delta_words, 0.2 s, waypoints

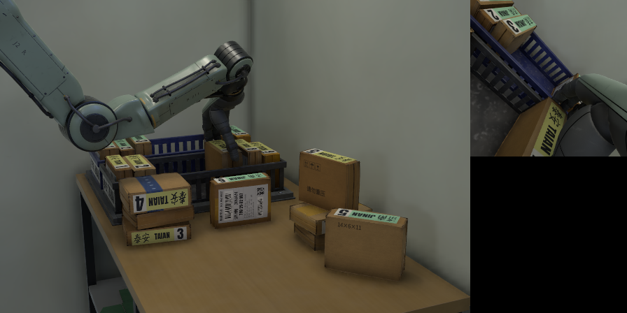R -34 408 1507, 16 98 7, -37 -1 93, 115, tips 19 -17 145, 28 132 146, 6 130 148, -16 125 145. Base. Camera 521, 0 27 96, 100 1 0

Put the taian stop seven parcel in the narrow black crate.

R right 6 down 7 away 3 tipaway 0 close 2t499510502i500486504m500490501r500501500 B500500500
